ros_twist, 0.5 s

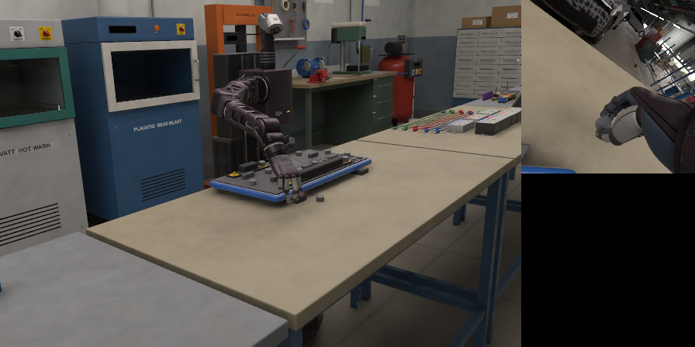R 565 -539 53, 0 0 -100, 94 -34 0, 18, tips 12 24 105, 20 54 106, 6 55 106, -9 34 53, -18 33 48. Base. Camera 1349 -1557 468, -63 73 -26, 76 65 -3

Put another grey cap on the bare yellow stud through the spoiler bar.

twist: {linear: {x: -0.086, y: 0.114, z: 0.082}, angular: {x: -0.01, y: 0.00, z: 0.30}}
gripper: {position: 0.003}
thumb: {thumb_x: 0.000, thumb_y: 0.000, thumb_z: 0.000}
index: {index_x: 0.000, index_y: 0.000, index_z: 0.000}
middle: {middle_x: 0.000, middle_y: 0.000, middle_z: 0.000}
ring: {ring_x: 0.000, ring_y: 0.000, ring_z: 0.000}
little: {little_x: 0.000, little_y: 0.000, little_z: 0.000}
cmd_vel: {linear: {x: 0.000, y: 0.000}, angular: {z: 0.000}}
